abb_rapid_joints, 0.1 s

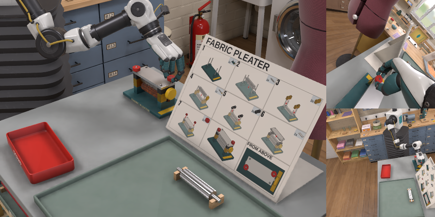R joints 24 19 92 -4 -86 37, 530 -414 115, 0 0 -100, 76 -65 0, 17, tips 15 32 124, 24 63 125, 6 64 125, -10 40 64, -21 39 58. Torso joints 427. Base. Camera 429 -1702 786, 5 85 -52, 100 -6 0
MoveAbsJ [23.8,19.5,91.9,-3.7,-86.1,36.7], vmax, fine, tool0;
g_MoveTo 16.8;
Set_thumb [15.0,31.6,123.8];
Set_index [24.1,63.2,125.3];
Set_middle [5.6,63.6,125.0];
Set_ring [-10.2,40.0,63.8];
Set_little [-21.1,39.5,57.8];
Set_torso [426.9];
Set_base [0.0,0.0,0.0];

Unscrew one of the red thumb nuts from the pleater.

MoveAbsJ [20.5,27.5,95.7,16.3,-80.4,18.7], vmax, fine, tool0;
g_MoveTo 1.8;
Set_thumb [17.0,43.6,120.8];
Set_index [22.1,54.2,123.3];
Set_middle [5.6,57.6,123.0];
Set_ring [-10.3,40.3,61.5];
Set_little [-20.2,39.6,55.5];
Set_base [0.1,0.1,0.0];
